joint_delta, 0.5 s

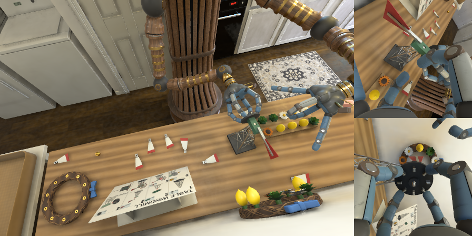R joints 33 23 -92 119 -53 -70 107, 677 83 1038, 100 8 -2, 7 -70 71, 69, tips 0 -42 178, 48 1 179, 0 47 179, -45 1 179. L joints 53 71 -69 86 111 -81 124, 760 202 1112, 4 -76 -64, 5 -64 77, 30, tips 0 24 163, 146 0 158, 0 -25 163, -146 0 157. Torso joints 334. Base. Camera 989 -268 1754, -47 2 -88, 20 98 -9

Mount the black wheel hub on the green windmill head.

R500500501499501501500514t500490501i504500500m500505500r492499500 L500500500499500500500499t500500500i500500501m500500500r500500500
